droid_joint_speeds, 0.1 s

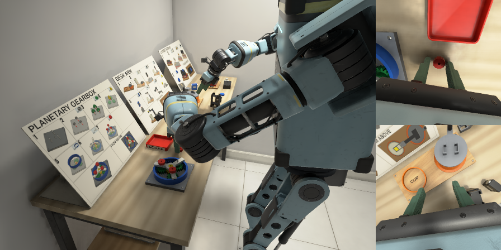R joints 32 71 -46 122 -143 72 71, 407 -395 123, 46 -16 -87, -34 -94 -1, 60. L joints 58 11 -77 81 -127 89 56, 406 14 22, -2 0 -100, -19 -98 0, 35. Torso joints 519. Base. Camera 160 769 576, 23 -84 -49, -96 -27 0

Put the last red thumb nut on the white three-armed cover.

[0.00, 0.00, 0.00, 0.00, 0.00, 0.00, 0.00, 0.46, -0.01, 0.01, -0.01, -0.03, -0.01, -0.03, -0.02, 0.68, 0.000, 0.000, 0.000, 0.00]
